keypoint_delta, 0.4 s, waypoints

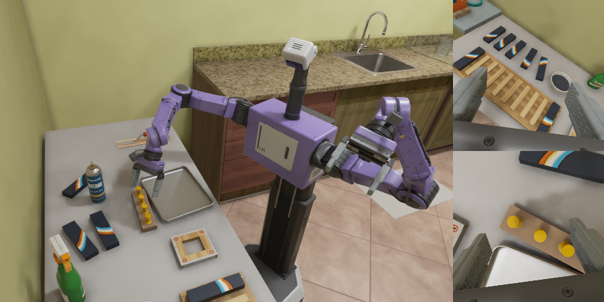R -246 832 938, -20 91 -37, -88 0 48, 94. L 322 448 589, -57 50 -65, -79 -11 61, 94. Base. Camera 987, 4 56 83, 100 -8 0

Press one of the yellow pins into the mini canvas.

R505518492465500519536500481 L500500500 B500500500
